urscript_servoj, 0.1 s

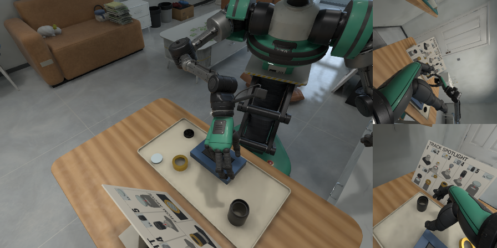R joints 80 32 -67 89 51 -61 64, 649 -28 173, 6 39 -92, 100 -2 6, 69, tips 15 6 125, 24 89 126, 6 92 125, -10 40 66, -21 39 59. L joints 15 32 24 118 97 -64 70, 495 239 334, 12 -98 17, -95 -6 32, 96, tips 15 12 123, 21 -106 124, 4 -106 125, -13 -107 122, -28 -104 102. Torso joints 205. Base. Camera 991 11 667, -62 -33 -71, -44 90 -3
servoj([1.4027, 0.5562, -1.1668, 1.5489, 0.8909, -1.0653, 1.1100]) # right
rq_move(71) # right
set_thumb([0.015, 0.006, 0.125]) # right
set_index([0.024, 0.089, 0.126]) # right
set_middle([0.006, 0.092, 0.125]) # right
set_ring([-0.010, 0.040, 0.066]) # right
set_little([-0.021, 0.039, 0.059]) # right
servoj([0.2610, 0.5638, 0.4115, 2.0665, 1.6947, -1.1244, 1.2253]) # left
rq_move(0) # left
set_thumb([0.015, 0.012, 0.123]) # left
set_index([0.021, -0.106, 0.124]) # left
set_middle([0.004, -0.106, 0.125]) # left
set_ring([-0.013, -0.107, 0.122]) # left
set_little([-0.028, -0.104, 0.102]) # left
set_torso([0.205])
set_base([0.000, 0.000, 0.0000])

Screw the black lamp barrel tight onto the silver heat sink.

servoj([1.4456, 0.4507, -1.2010, 1.3758, 0.9517, -1.0355, 0.8936]) # right
rq_move(78) # right
set_index([0.024, 0.088, 0.125]) # right
set_middle([0.006, 0.089, 0.125]) # right
set_little([-0.021, 0.039, 0.060]) # right
